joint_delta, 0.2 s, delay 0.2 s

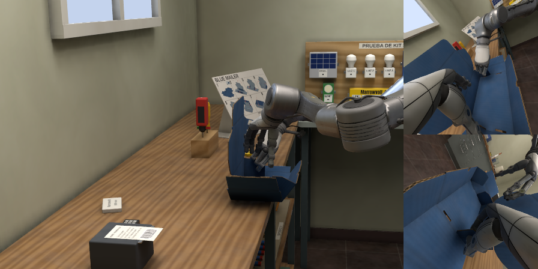R joints 34 35 -37 106 54 -60 -49, 672 -108 30, 51 1 -86, -1 100 0, 0, tips 18 42 121, 20 56 122, 7 49 67, -11 47 60. L joints 57 56 -62 118 62 -48 19, 624 94 131, 9 -10 -99, -54 83 -13, 104, tips 9 10 133, 25 -112 135, 7 -113 136, -11 -113 132. Torso joints 720. Base. Camera 423 1776 566, 22 -95 -21, -98 -22 -3

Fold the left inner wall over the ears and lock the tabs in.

R500496496482506507489500t502522490i504483489m500499502r500499500 L326552605616203421832500t500500500i500500500m499499500r500501500 B500500500
